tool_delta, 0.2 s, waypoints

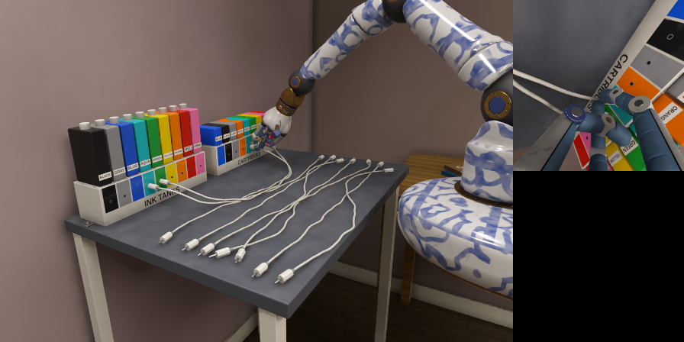R 4 298 1158, -48 82 32, -68 -57 45, 16, tips 0 28 102, 9 5 146, -9 4 146. Base. Camera 352, -1 31 95, 100 4 0

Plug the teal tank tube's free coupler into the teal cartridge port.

R500500500500500500484t500500499i488494494m513495494 B500500500
